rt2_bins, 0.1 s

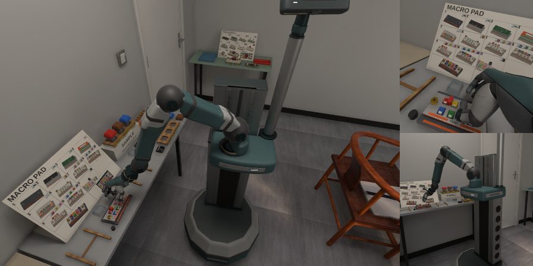R 331 -533 809, 48 -7 -88, -16 -99 0, 12, tips 18 28 106, 17 66 108, 6 43 74. Base. Camera 786 -43 1691, -75 -12 -65, -17 99 1

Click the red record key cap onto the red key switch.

0 129 128 128 128 128 128 223 128 128 128 128 128 128 128 128 128 128 128 128
